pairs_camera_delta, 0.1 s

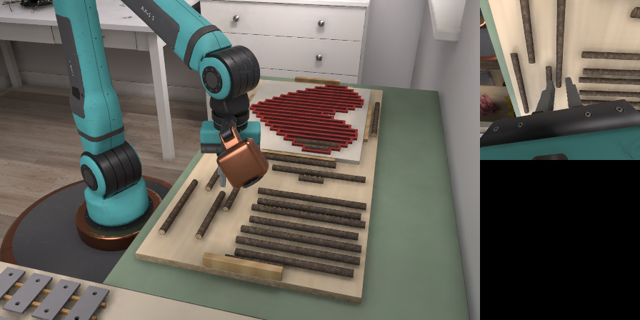R -17 40 947, 0 86 51, 100 1 -2, 22. Camera 603, -2 -85 -52

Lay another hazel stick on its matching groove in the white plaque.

position x=-35 y=+30 z=-26 rotation rx=+0.8 ry=+11.8 rz=+5.6
